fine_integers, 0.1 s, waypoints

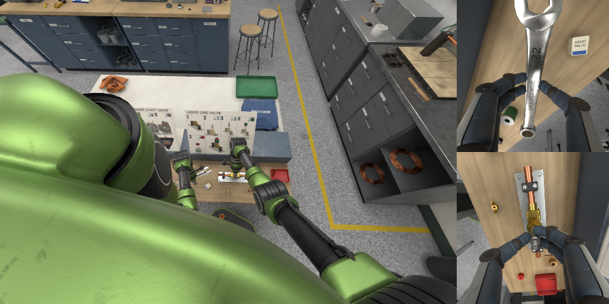R 391 147 904, -1 1 -100, 91 42 0, 4, tips 0 -11 144, 12 9 144, -12 12 146. L 240 371 874, 8 13 -99, -58 -80 -16, 17, tips 0 17 145, 12 -17 146, -12 -16 146. Base. Head 29 63. Camera 88 32 1817, 40 21 -89, 48 -88 0
39086,14675,90382,-16874,-26407,-19,428,0,-1084,14394,1151,871,14411,-1152,1238,14594,23990,37109,87385,-28398,9224,-585,1652,0,1701,14487,1152,-1674,14566,-1152,-1648,14620,0,0,0,4975,11011

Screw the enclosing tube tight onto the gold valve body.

39235,14692,90521,-17468,-26066,-120,0,0,716,13494,1152,-58,14067,-1152,-362,13894,24008,37105,87508,-28392,9221,-586,241,0,-1012,13172,1152,622,13558,-1151,829,13438,45,-12,-5,4920,11004
